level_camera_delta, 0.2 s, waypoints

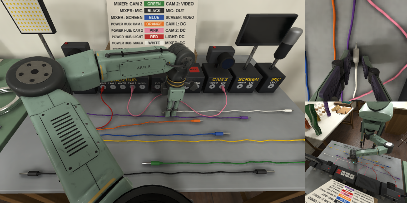R 73 481 417, -5 100 -1, -12 0 99, 24. Base. Head 0 46. Camera 1323, 0 72 70, 100 0 0

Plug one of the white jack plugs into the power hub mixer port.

R500503500500501500476 B500500500 E500500
